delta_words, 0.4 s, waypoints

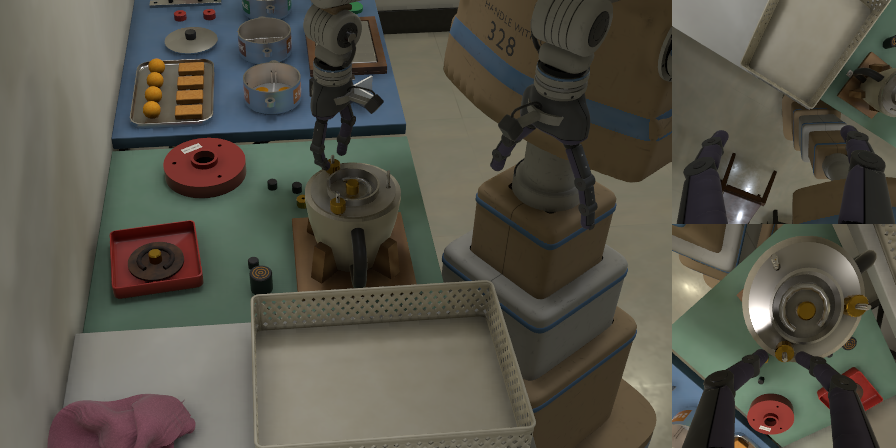R -7 913 1246, 0 100 0, -54 0 -84, 32, tips 0 -27 150, 0 21 149. L 256 722 912, 0 100 0, -63 0 78, 126, tips 0 75 146, 0 -74 147. Base. Camera 1103, 0 65 76, 100 0 0

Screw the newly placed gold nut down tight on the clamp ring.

R up 1 ccw 48 close 19t500513496i500493498 L left 1 tipaway 0 B500500500
